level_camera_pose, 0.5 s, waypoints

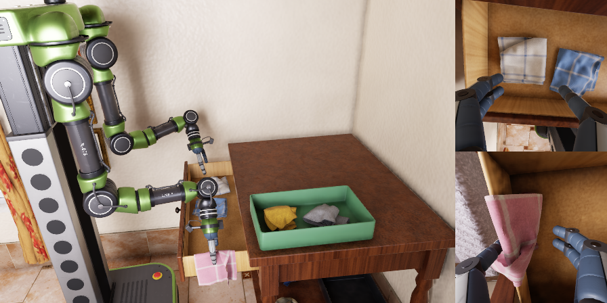R -97 857 953, 3 100 3, -8 -3 100, 71, tips 0 -45 145, 12 43 146, -12 43 146. L -158 780 1465, 21 98 2, 8 0 -100, 90, tips 0 54 146, 12 -53 147, -12 -52 147. Base. Camera 1542, -2 43 90, 100 5 0
R476714488503600503492497600071t500500500i500500500m500500500 L460695616521598502508500400090t500500500i500500500m500500500 B500500500

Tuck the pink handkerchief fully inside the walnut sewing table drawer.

R476714489503600504492497600056t500507500
